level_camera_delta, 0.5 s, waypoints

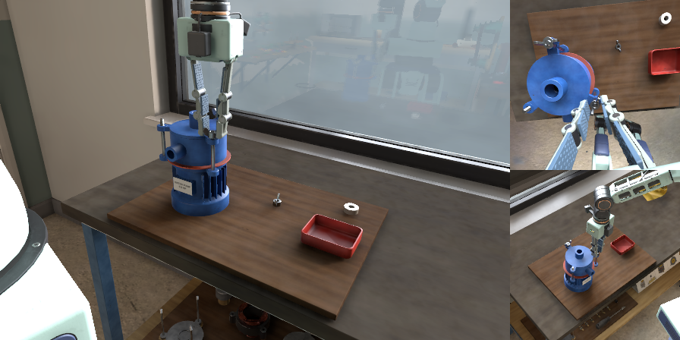R -71 209 636, 0 100 1, 93 0 -35, 23. Base. Camera 423, 2 42 91, 100 -4 0

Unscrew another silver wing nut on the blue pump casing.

R500501500500541500524 B500500500
